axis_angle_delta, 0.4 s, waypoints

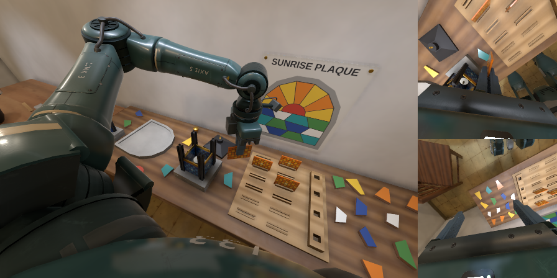R 373 -303 393, 0 0 -100, 0 100 0, 110. L 406 189 177, 0 0 -100, -69 -73 0, 3. Base. Head 39 42. Camera 94 52 522, 57 46 -67, 63 -78 0

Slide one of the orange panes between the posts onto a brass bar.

right position: 0.0 0.0 0.0
left position: -2.8 9.7 4.9; rotation: 0.00 0.00 1.00 26.4; gripper: 0.0
base: 0.0 0.0 0.0
